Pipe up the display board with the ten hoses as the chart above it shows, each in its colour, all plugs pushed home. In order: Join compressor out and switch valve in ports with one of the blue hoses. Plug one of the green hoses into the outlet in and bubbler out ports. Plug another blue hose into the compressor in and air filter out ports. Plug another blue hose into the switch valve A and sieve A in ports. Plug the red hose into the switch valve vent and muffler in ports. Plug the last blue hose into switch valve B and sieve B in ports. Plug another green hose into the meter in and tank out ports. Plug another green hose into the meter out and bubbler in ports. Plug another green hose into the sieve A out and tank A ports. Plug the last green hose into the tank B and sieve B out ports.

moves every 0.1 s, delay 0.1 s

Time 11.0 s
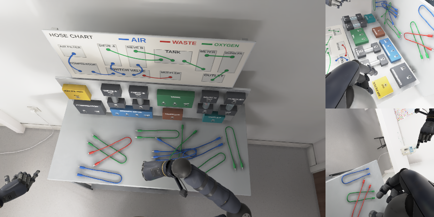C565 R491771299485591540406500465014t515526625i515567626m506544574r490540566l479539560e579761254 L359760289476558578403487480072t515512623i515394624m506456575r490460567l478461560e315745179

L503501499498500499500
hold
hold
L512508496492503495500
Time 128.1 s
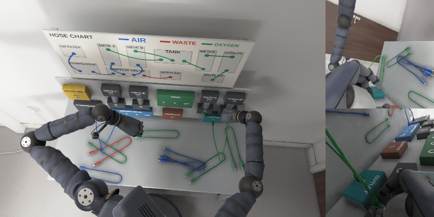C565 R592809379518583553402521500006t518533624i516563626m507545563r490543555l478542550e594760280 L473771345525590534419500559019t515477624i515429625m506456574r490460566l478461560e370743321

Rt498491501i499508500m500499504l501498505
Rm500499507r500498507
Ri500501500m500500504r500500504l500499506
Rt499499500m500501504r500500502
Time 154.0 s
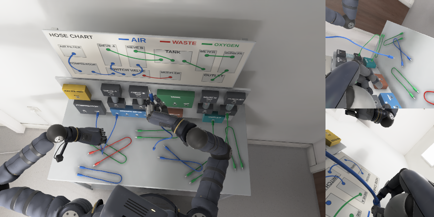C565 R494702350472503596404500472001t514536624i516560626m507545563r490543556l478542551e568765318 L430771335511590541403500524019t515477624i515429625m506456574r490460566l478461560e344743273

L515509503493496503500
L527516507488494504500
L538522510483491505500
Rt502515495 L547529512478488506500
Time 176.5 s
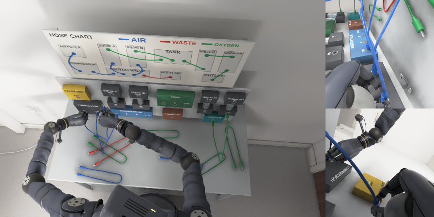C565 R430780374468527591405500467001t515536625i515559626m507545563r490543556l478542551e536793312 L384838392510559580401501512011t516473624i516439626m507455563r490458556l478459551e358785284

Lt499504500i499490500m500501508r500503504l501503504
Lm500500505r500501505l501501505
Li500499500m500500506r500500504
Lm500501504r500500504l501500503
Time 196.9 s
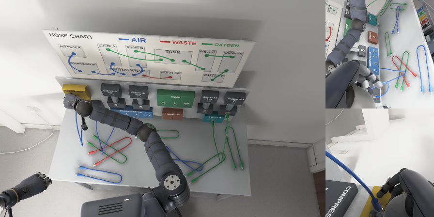C565 R389789393499574567400499500017t515525624i515571626m507542567r490542559l478540554e484781345 L375771284483591539408500460019t515477624i515429625m506457574r490460566l478461560e344757188

Ri500499500m499501506r500500504l500500503
Rm499500502r500500502l500500502
Rm500500502r500500502
R500497499r500500502
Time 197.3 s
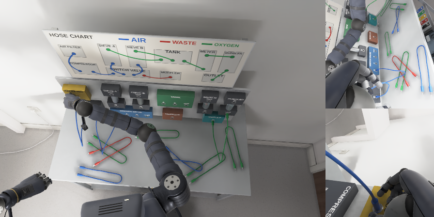C565 R389789392499574567400499500019t515523624i515571626m506544572r490541564l478540558e484781345 L375771284483591539408500460019t515477624i515429625m506457574r490460566l478461560e344757188

R500493497m500500502r500500502l501500501
R501486493r500499501
R502480490
R505474486500499501500l500499501
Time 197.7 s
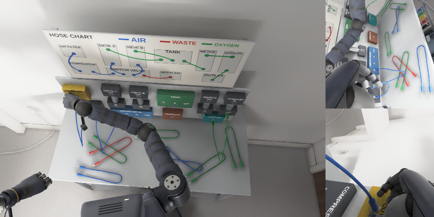C565 R389786391500574567400499500019t515523624i515571626m506543574r490541566l479540559e484780345 L375771284483591539408500460019t515477624i515429625m506457574r490460566l478461560e344757188

R509472482501498501500
R518477477504494501500
R529485473508489502500
R541498471511483505500
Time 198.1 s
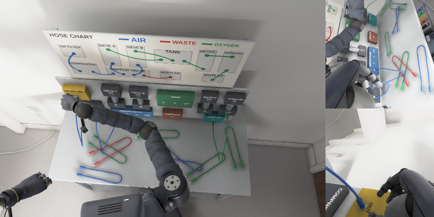C565 R394774382493571570400498493019t515523624i515571626m506543574r490540566l478539560e492780348 L375771284483591539408500460019t515477624i515429625m506457574r490460566l478461560e344757188

R551507470513479507500
R558510470511476508500
R562507472508475508500
R564501475503476506500
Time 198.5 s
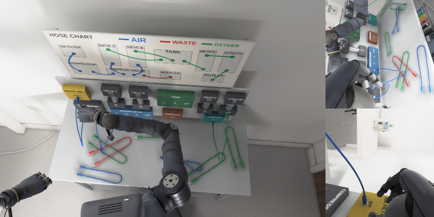C565 R412776371467557575406492466019t515523624i515571626m506543574r490540566l478539560e517789347 L375771284483591539408500460019t515477624i515429625m506457574r490460566l478461560e344757188

R564494477498477502500
R562489479494480496500
R560487480492484490500
R557487479488488484500
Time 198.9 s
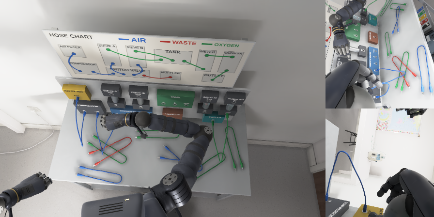C565 R442773359443558558424489435019t515523624i515571626m506543574r490540566l478539560e561773340 L375771284483591539408500460019t515477624i515429625m506457574r490460566l478461560e344757188

R553490477485492479500
R546494478484497478500
R538498481485500479500 L500500500
R527499486488501484500
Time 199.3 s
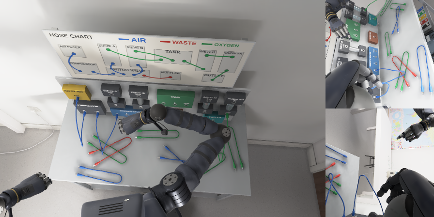C565 R464771348458582539429497430019t515523624i515571626m506543574r490540566l478539560e570761337 L375771284483591539408500460019t515477624i515429625m506457574r490460566l478461560e344757188

R517500492492501489500
R508500496495501494500
R503500499
hold
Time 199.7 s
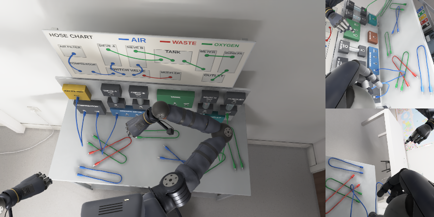C565 R470771345470591530428500431019t515523624i515571626m506543574r490540566l478539560e570760338 L375771284483591539408500460019t515477624i515429625m506457574r490460566l478461560e344757188

R500500500
hold
hold
B500500497
B500500487
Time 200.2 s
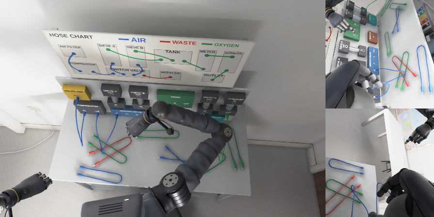C565 R471771345471591530428500431019t515523624i515571626m506543574r490540566l478539560e570760338 L375771284483591539408500460019t515477624i515429625m506457574r490460566l478461560e344757188

B500500472
R502500501 L501500501 B500500457
B500500445
B500500436
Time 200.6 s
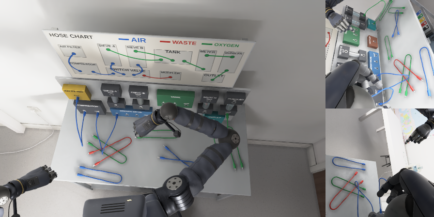C565 R484771345475591533420500440019t515523624i515571626m506543574r490540566l478539560e582760326 L382771296488591540404500471019t515477624i515429625m506457574r490460566l478461560e340757204

L502500501 B500500430
R501500499 B500500427
B500500427
B500500431
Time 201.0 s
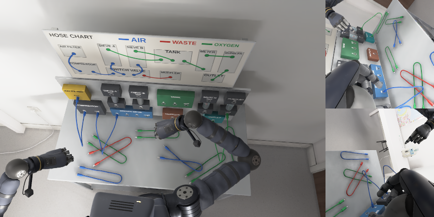C565 R506771342481591537410500456019t515523624i515571626m506543574r490540566l478539560e596760308 L397771313496591542401500490019t515477624i515429625m506457574r490460566l478461560e338757227

B500500438
B500500447
B500500459
R498500500 L498500499 B500500473
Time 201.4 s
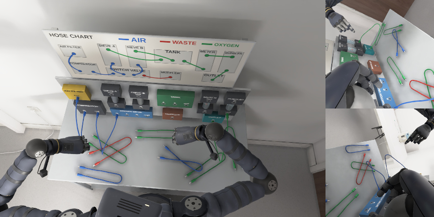C565 R527771335488591540404499474019t515523624i515571626m506543574r490540566l478539560e610760281 L414771327504591542400500509019t515477624i515429625m506457574r490460566l478461560e340757258

B500500487
R498499500 L498500499
hold
hold
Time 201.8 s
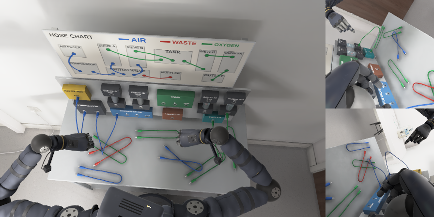C565 R529771334490591541403500476019t515523624i515571626m506543574r490540566l478539560e611760278 L416771328505591542401500511019t515477624i515429625m506457574r490460566l478461560e341757261

hold
hold
R497506502500499500500t500506500i500493500
R492514505501497500500t500511500i501488500
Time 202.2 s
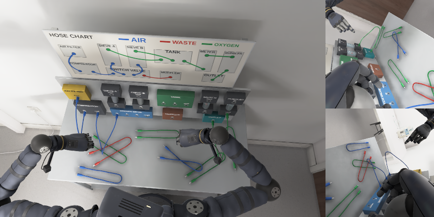C565 R529771334490591541403500476018t515524624i515570626m506543574r490540566l478539560e611760278 L416771328505591542401500511019t515477624i515429625m506457574r490460566l478461560e341757260

R485525510502495500500t500511500i501489500
R479534513503494500500t500503500
R473543515503492501500t500503500i500497500
R469549514504491501500i500496499
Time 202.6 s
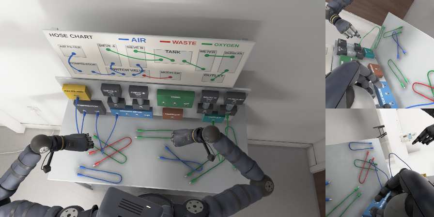C565 R519786339485589542406500466002t515533624i516558626m506543574r490540566l478539560e606770285 L415771328505591542401500511019t515477624i515429625m506457574r490460566l478461560e341757260

R466552511504491501500t501511497i502487496m500500498r500500498l501501498
R463551507504491501500t500502499i500498499m500501500r501500500l501500500
R461550501504492501500t499499501i499505501m500500501r500500501
R460549497503493502500m500500501l500500501
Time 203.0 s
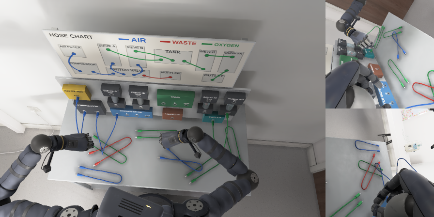C565 R503808342478587545411501454000t515537624i516554625m506544574r490540566l479539559e596785291 L416771328505591542401500511019t515477624i515429625m506457574r490460566l478461560e341757260

R459548492503494502500
R458546488503494502500
R456542484503494502500
R454539481502495502500
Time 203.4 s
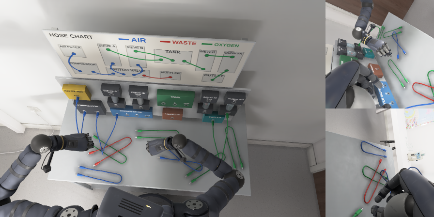C565 R485828338472584545416501446000t515536625i516557625m506544574r490540566l479539560e584798292 L416771328505591542401500511019t515477624i515429625m506457574r490460566l478461560e341757260

R453536477502495501500
R453533474502496501500
R453529473502496502500
R454526474501496502500
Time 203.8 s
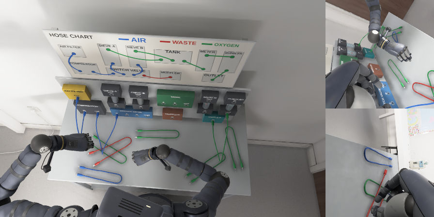C565 R467841329468583546419501442000t515536625i516557625m506544574r490540566l479539560e573807292 L415771328505591542401500511019t515477624i515429625m506457574r490460566l478461560e341757260

R459522483501497501500
R465520493
R472518505500499500500
R478517513
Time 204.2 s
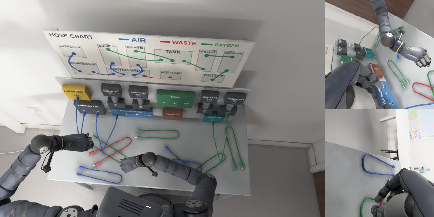C565 R448852324465582545421500438000t515536625i516557625m506544574r490540566l479539560e556816292 L415771328505591542401500511019t515477624i515429625m506457574r490460566l478461560e341757260

R484515516
R488515515
R492513512
R495511508
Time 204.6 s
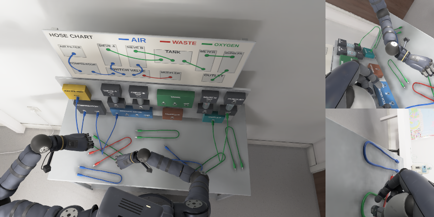C565 R442858330465582545421500438000t515536625i516557625m506544574r490540566l479539560e549816295 L415771328505591542401500511019t515477624i515429625m506457574r490460566l478461560e341757260

R496507505
R498505503
hold
hold
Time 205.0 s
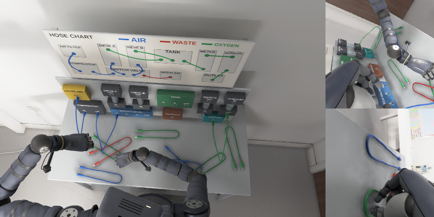C565 R441860331465582545421500438000t515536625i516557625m506544574r490540566l479539560e547816295 L416771328505591542401500511019t515477624i515429625m506457574r490460566l478461560e341757260

R500502500500500500500
hold
R501502499i500501501
R505503495
R510503488i500502501
R517504480
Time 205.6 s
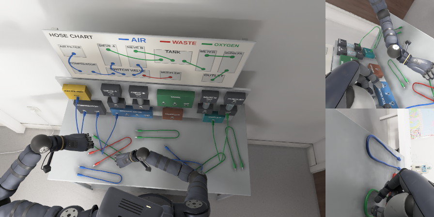C565 R442860330464582545421500438000t515536625i516557626m506544574r490540566l479539560e550816294 L415771328505591542401500511019t515477624i515429625m506457574r490460566l478461560e341757260

R521504475i500501500
R523504472
R523504471
R523504471
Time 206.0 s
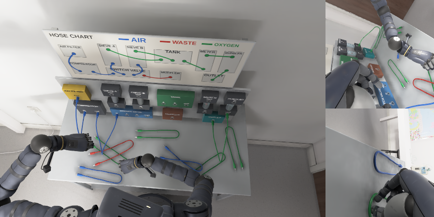C565 R450860320464581545421499438000t515536625i516558626m506544574r490540566l479539560e560817287 L416771328505591542401500511019t515477624i515429625m506457574r490460566l478461560e341757260

R523504472
R525504474i500499500
R527504478
R530504485
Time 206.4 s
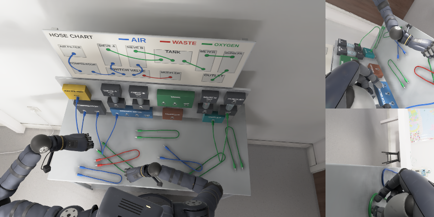C565 R458860310464581545421499438000t515536625i516559626m506544574r490540566l479539560e568817281 L415771328505591542401500511019t515477624i515429625m506457574r490460566l478461560e341757260

R534504490
R536504494i500498499e530484488
R536504495i501497499
R536504496
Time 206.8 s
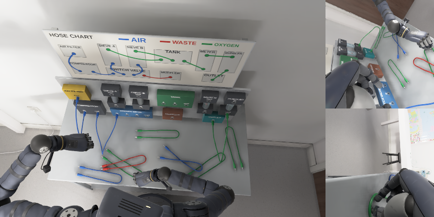C565 R473860306464581545421499438000t515537624i516559626m506544574r490540566l479539560e583809274 L415771328505591542401500511019t515477624i515429625m506457574r490460566l478461560e341757260

R537504496i501497499
R537504496
R537504495
R536504495
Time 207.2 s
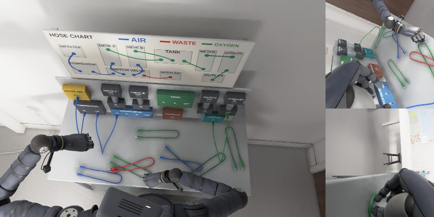C565 R488860304464581545421499438000t514537624i516558625m506544574r490540566l479539560e595799271 L415771328505591542401500511019t515477624i515429625m506457574r490460566l478461560e341757260

R536504495t501499500i501497499
R537504496
R537504496
R537504496
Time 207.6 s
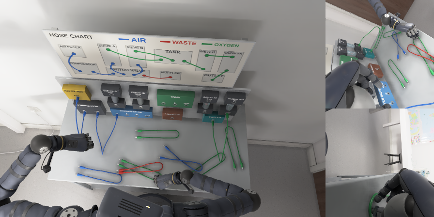C565 R502860302464581545421499438000t515536624i516557625m506544574r490540566l479539560e604787268 L415771328505591542401500511019t515477624i515429625m506457574r490460566l478461560e341757260

R537504495
R537504495
R535504495i500499500
R530504497
